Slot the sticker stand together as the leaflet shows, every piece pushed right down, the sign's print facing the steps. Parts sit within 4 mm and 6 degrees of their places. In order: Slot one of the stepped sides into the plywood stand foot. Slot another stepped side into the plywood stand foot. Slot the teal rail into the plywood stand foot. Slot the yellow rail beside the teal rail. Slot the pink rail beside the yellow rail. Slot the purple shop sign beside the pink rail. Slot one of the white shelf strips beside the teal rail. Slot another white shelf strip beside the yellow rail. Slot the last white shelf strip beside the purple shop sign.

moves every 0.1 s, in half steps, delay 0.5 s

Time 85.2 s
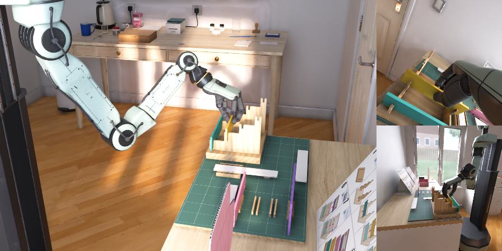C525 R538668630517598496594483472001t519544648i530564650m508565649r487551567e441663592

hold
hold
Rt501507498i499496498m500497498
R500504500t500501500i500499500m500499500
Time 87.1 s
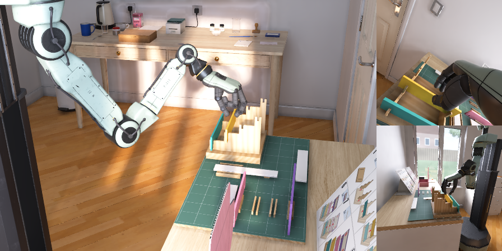C525 R538659629517598497594482472019t519537649i530575650m508575650r487548577e443661594

R497500399505498496500
R497502399
R499500400499500497500
R499500400496500498500
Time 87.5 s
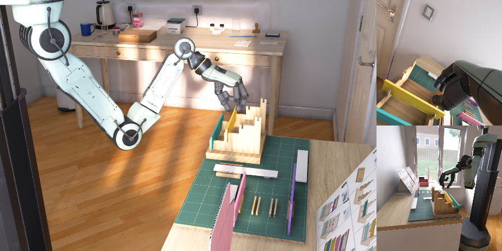C525 R537651616520598501594481472019t519537649i530575650m508575650r487548580e445662590

R498500402496500498500
R498500402494500499500
R498500402492500498500
R498500402490502497500
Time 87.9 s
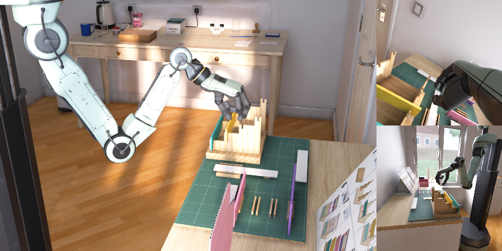C525 R537650594523597504594479472019t519537649i530575650m508575650r487548580e441666578

R498502402491502495500
R498502402489500494500
R496502405488500493500
R496512414490502493500
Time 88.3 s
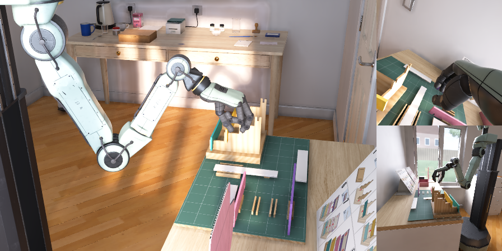C525 R536650572525597501594477474019t519537649i530575650m508575650r487548580e439668568

R497528428490502493500
R499548450492502494500
R498564470
R499572486
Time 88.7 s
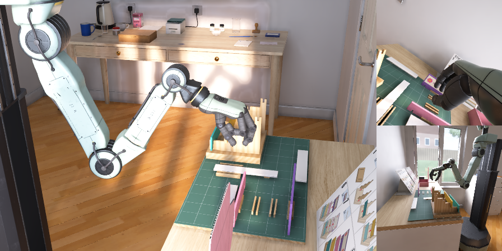C525 R536650549528596494593471476019t519537649i530575650m508575650r487548580e436670561

R499570497498500499500
R499556502
R499534502
R500516500
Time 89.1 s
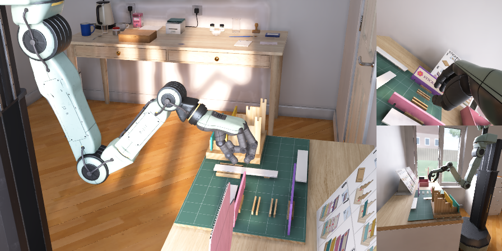C525 R535658535532594489591466476019t519537649i530575650m508575650r487548580e428672557

hold
hold
hold
hold
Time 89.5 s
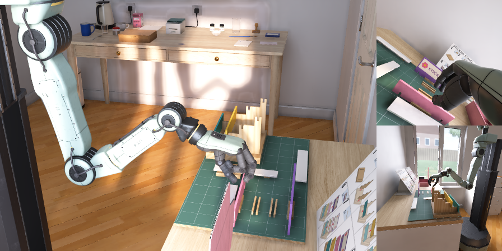C525 R535672534532594488591466477019t519537649i530575650m508575650r487548580e418674559

R500508500
R500516500502500501500
R501528498504500505500
R503536499504500505500
R503538499504500505500
R500536500504500505500
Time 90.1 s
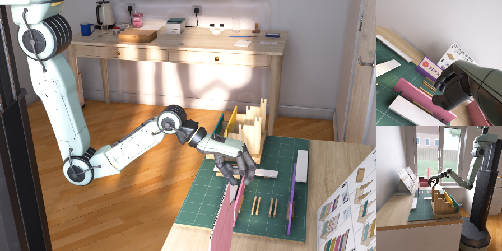C525 R535673534532594488591465477019t519537649i530575650m508575650r487548580e416675559

R500526500
R500514500
hold
hold
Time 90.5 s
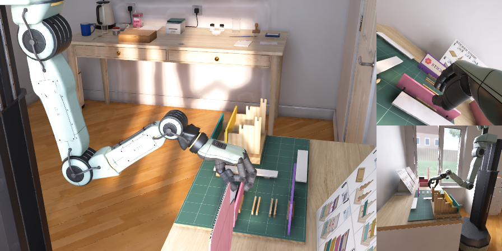C525 R535679534530595490592468476019t519537649i530575650m508575650r487548580e415675559

R500500500
hold
Rt500502500i500498500m500498500
Rt500505500i500495500m500495500
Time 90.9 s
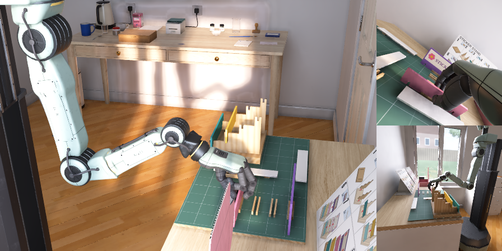C525 R535685534528596492592471475019t519537649i530575650m508575650r487548580e414675559

Ri500495500
Rt500504500i500494500m500495500
Rt500504500i500494500m500495500
Rt500504500i500494500m500495500
Rt500504500i500494500m500495500
Rt500499500i500499500m500497500
Rt500506498i499497498m500498498r500500499
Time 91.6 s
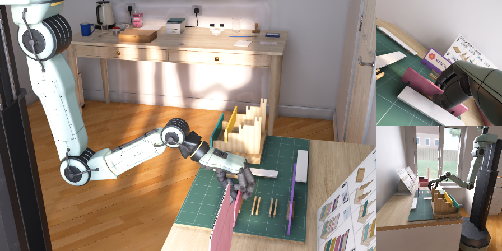C525 R535685534528596492592471475012t520541649i530571650m508571650r487548580e414675559

Rt501512496i499495497m500496497r500500496
R500500500t502517494i499493497m500495496
R500494500t502515495r500500496
R500488500r500500497
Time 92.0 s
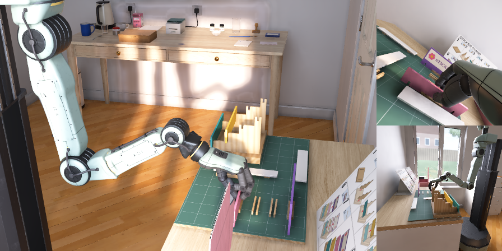C525 R535685534528596492592471475004t520543649i531566651m508566650r487548580e414675559

R501474503m499494498r500500497
R502458505r500500497
R503436508501498498500r500501497
R502420513
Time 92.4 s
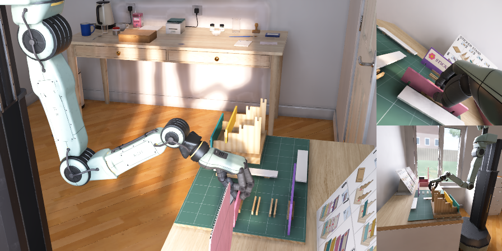C525 R535685534528596492592471475002t520544648i531565650m508566649r487548577e414675559

R502406517r500501497
R502402522
R505408530503500499500
R506418539r500501498
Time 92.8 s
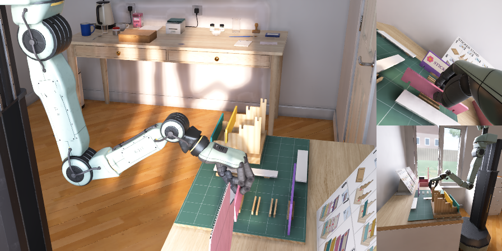C525 R535679534528596492592470475001t520545648i531565650m508565649r487548573e416675559

R507438556505500498500
R509460573506498497500
R512480588506498497500
R514492598508498497500
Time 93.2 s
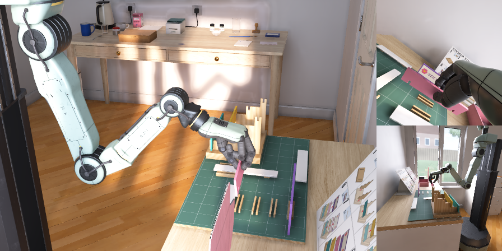C525 R536659538530595492592469476001t520545648i531565650m508565649r487550569e428672557

R514498602509498496500
R513500604509498496500
R513500604507498499500
R516500603506498501500
